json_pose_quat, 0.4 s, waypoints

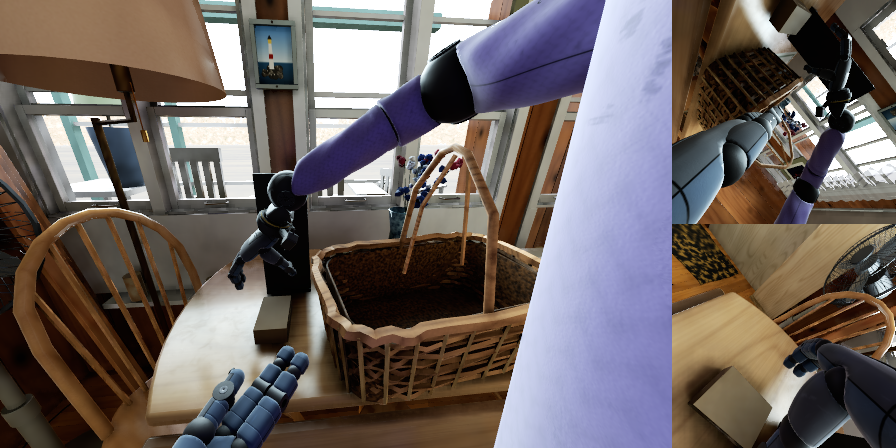R 586 -294 139, 3 -29 -96, 71 68 -18, 83, tips 17 -16 102, 26 97 104, 7 97 104. L 346 -113 252, 15 -50 85, -13 84 52, 26, tips 51 -88 63, 26 -130 85, 7 -130 85. Head -50 20. Camera 209 -72 410, 60 -72 -34, -77 -64 0
{"right": {"position": [0.586, -0.294, 0.139], "rotation": [0.072, 0.381, 0.912, -0.130], "gripper": 0.083, "thumb": [0.017, -0.016, 0.102], "index": [0.026, 0.097, 0.104], "middle": [0.007, 0.097, 0.104]}, "left": {"position": [0.346, -0.113, 0.252], "rotation": [0.958, 0.267, 0.056, 0.082], "gripper": 0.026, "thumb": [0.051, -0.088, 0.063], "index": [0.026, -0.130, 0.085], "middle": [0.007, -0.130, 0.085]}, "head": [-0.878, 0.349]}

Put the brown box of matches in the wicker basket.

{"right": {"position": [0.589, -0.299, 0.053], "rotation": [0.079, 0.383, 0.912, -0.127], "gripper": 0.082, "index": [0.026, 0.096, 0.105], "middle": [0.007, 0.096, 0.105]}, "left": {"position": [0.346, -0.113, 0.251], "gripper": 0.025, "thumb": [0.051, -0.089, 0.063], "middle": [0.007, -0.129, 0.085]}, "head": [-0.878, 0.347]}
